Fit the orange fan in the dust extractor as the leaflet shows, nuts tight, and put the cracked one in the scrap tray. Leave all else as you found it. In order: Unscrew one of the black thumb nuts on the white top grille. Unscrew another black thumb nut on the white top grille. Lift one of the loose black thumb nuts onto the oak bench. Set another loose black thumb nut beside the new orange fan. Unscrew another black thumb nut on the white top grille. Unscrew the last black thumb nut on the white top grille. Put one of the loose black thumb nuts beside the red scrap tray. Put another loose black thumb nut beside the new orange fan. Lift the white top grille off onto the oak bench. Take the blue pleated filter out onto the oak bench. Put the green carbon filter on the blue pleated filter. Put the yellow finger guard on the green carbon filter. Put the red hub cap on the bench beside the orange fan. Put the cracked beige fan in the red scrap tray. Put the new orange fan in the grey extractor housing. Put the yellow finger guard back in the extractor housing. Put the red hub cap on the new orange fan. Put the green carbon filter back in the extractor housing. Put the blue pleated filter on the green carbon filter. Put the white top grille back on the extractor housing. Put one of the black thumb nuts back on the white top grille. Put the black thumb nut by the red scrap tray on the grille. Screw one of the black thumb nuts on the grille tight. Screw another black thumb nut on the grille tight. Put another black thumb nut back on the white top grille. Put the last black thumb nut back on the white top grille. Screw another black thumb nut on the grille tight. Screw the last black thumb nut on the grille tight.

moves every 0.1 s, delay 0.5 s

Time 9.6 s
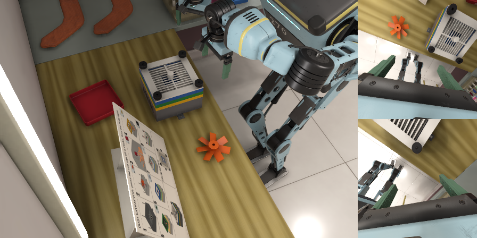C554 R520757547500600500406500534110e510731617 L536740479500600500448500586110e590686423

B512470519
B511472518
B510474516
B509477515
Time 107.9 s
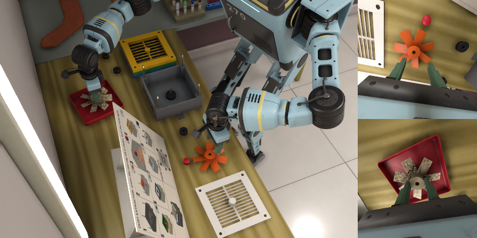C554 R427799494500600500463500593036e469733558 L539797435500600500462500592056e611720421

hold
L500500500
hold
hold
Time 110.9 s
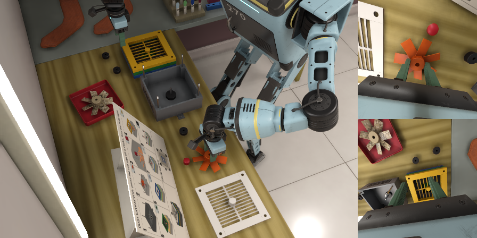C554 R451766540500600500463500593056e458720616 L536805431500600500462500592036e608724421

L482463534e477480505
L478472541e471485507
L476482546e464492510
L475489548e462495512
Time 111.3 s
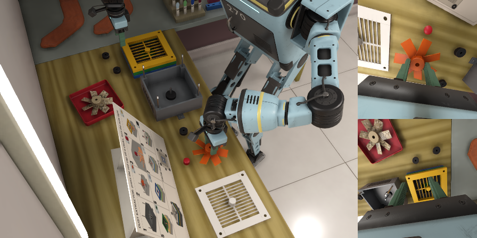C554 R451766540500600500463500593056e458719616 L536788433499600500462500592036e610716421

L474491549e461493515
L474492549e460494518
L474491549e460495521
L474492549e460495524
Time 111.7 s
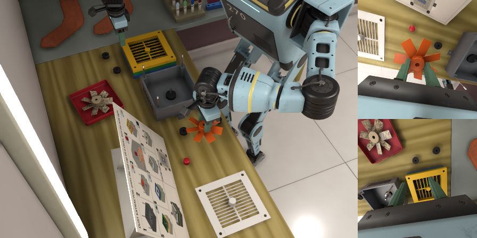C554 R451766540500600500463500593056e458719616 L528773448500600500462500592036e597710424

L474493549e461495527
L475497548e463497529
L476505546
L478516541
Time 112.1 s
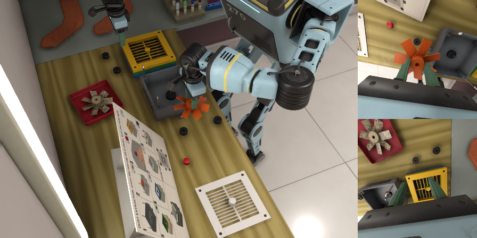C554 R451766540500600500463500593056e458719616 L516770469500600500462500592036e580707432

L484530530
L490538519
L496535509
L499524502
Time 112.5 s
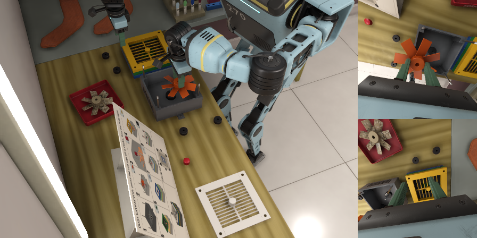C554 R451766540500600500463500593056e458719616 L507767487500600500462501592036e567706441

L500512499
L500504500
hold
hold
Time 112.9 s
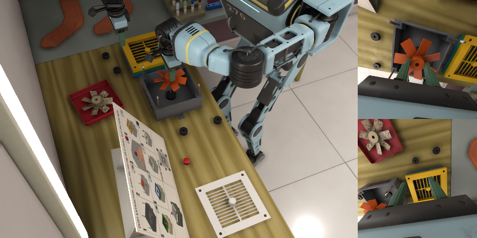C554 R451766540500600500463500593056e458719616 L499781501500600500462501592036e556715452

hold
L501504500e500499500
L502509501e500502500
L502512501e500505500
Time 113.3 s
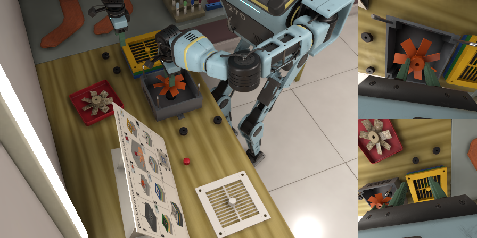C554 R451766540500600500463500593056e458719616 L499786501500600500462500592036e556717452

L502511501e500506500
L501508500e500504500
L500507500e501503500
L500506500
L500506500
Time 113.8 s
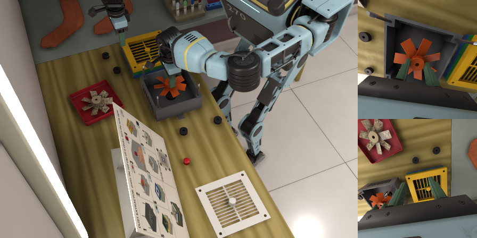C554 R451766540500600500463500593056e458719616 L500789501500600500462500592036e556718452

hold
hold
hold
hold
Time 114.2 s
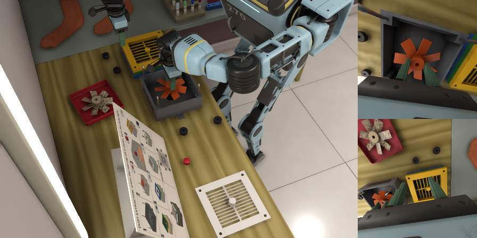C554 R451766540500600500463500593056e458719616 L500792501500600500462500592036e556719452

L500507500
L500514500
L500516500
L499514500
L500510500
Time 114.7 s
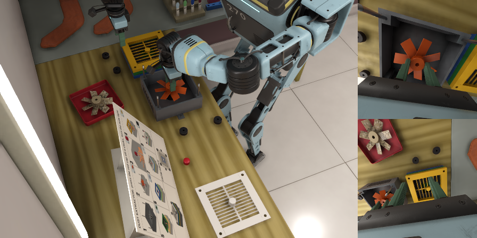C554 R451766540500600500463500593056e458719616 L500793501500600500462500592036e556720452

L500505500501500500520
L500502500
L500501500500500500500
hold
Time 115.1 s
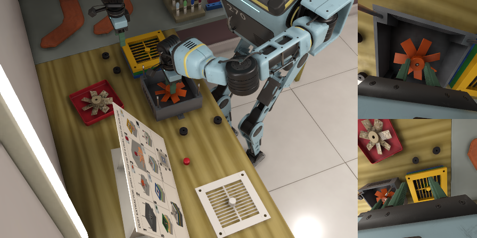C554 R451766540500600500463500593056e458719616 L500798501500600500462500592036e556723453

hold
hold
R505505504500500500484 L500491500
R511512509 L500480500
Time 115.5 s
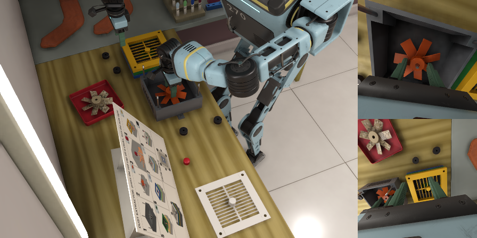C554 R451766540500600500463500593056e458719616 L500800501500600500462500592056e556725453

R518520516 L500468498e502479495
R524526521 L501461496500500500485
R528530523 L503467487
R530531524 L505480477
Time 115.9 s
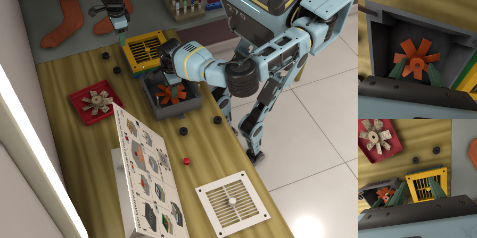C554 R451767540500600500463500593056e458719616 L500800501500600500462500592056e556725453

R529530523 L508496465
R526527521 L509506456
R520521516 L510513450e526503476
R513514511 L511514449
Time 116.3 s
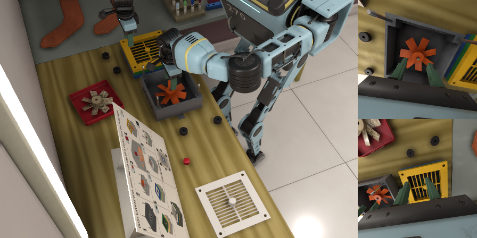C554 R460776547500600500463500593040e460722623 L500786500500600500462500592043e557717451

R506507506 L511514448
L511515449
L511515448
R500500499 L511515448e524504486
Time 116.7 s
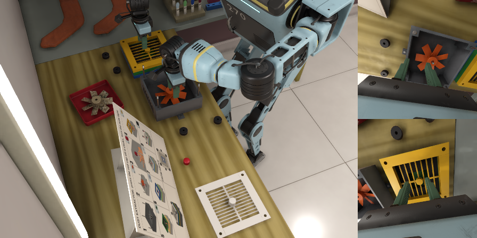C554 R472789557499600500463500593040e464727633 L504786481500600500462500592041e567716440

L511514449e520503489
L511514449
L511514450
L509513454
